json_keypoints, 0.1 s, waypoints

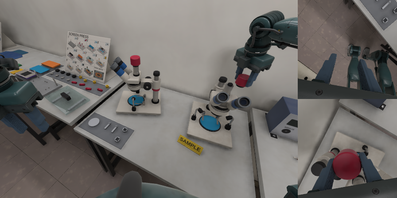R 512 -452 1020, 5 -20 -98, -99 -15 -1, 47. L 340 261 1041, 0 -1 -100, -2 -100 1, 44. Base. Camera 113 -10 1303, 75 -9 -65, -12 -99 0
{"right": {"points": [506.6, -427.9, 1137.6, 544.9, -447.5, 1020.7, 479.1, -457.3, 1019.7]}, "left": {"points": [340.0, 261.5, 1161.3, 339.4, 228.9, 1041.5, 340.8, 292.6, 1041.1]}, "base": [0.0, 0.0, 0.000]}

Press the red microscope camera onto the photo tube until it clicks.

{"right": {"points": [492.8, -372.0, 1181.9, 523.8, -398.7, 1065.5, 466.8, -398.0, 1064.1]}, "left": {"points": [340.2, 260.9, 1161.2, 339.6, 228.5, 1041.3, 341.3, 292.2, 1041.0]}, "base": [0.0, -0.3, 0.001]}
